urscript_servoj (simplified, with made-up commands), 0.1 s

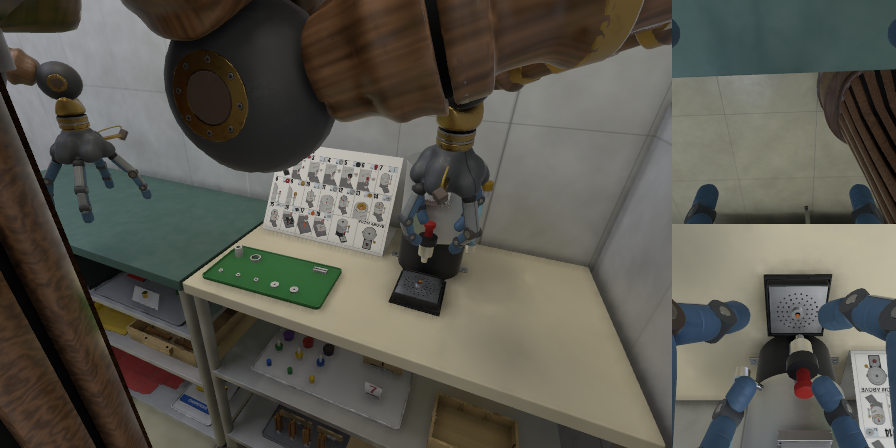R joints 85 109 -100 142 86 -63 13, 468 -371 234, 17 0 -99, 70 71 12, 80, tips 0 -50 179, 50 0 178, 0 50 179, -50 0 179. L joints 102 108 -107 142 -93 65 -10, 354 474 189, 1 0 -100, 68 -74 0, 195, tips 0 110 179, 110 0 179, 0 -110 179, -110 0 179. Torso joints 362. Base. Camera -147 -403 548, 82 34 -46, 39 -92 2
right: servoj([1.4830, 1.9103, -1.7508, 2.4732, 1.4954, -1.0972, 0.2253])
right: rq_move(151)
right: set_thumb([0.000, -0.050, 0.179])
right: set_index([0.050, 0.000, 0.178])
right: set_middle([0.000, 0.050, 0.179])
right: set_ring([-0.050, 0.000, 0.179])
left: servoj([1.7833, 1.8877, -1.8749, 2.4809, -1.6178, 1.1315, -0.1661])
left: rq_move(0)
left: set_thumb([0.000, 0.110, 0.179])
left: set_index([0.110, 0.000, 0.179])
left: set_middle([0.000, -0.110, 0.179])
left: set_ring([-0.110, 0.000, 0.179])
set_torso([0.362])
set_base([0.000, 0.000, 0.0000])

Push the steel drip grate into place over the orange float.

halt
